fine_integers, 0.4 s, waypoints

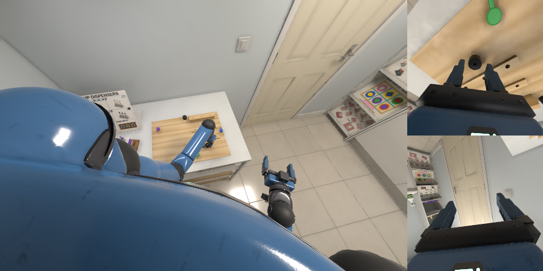R 392 -203 315, 94 4 -34, -4 100 0, 94. L 477 166 53, 0 0 -100, 17 99 0, 47. Base. Camera 90 27 908, 44 19 -88, 40 -92 0
39167,-20251,31464,-366,19209,250,9400,47650,16584,5301,-2664,-31286,58,4721,0,0,0

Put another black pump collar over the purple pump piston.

39175,-20247,31462,-365,19209,251,9400,47593,16549,2320,-2540,-31355,-4,4720,4,-3,0
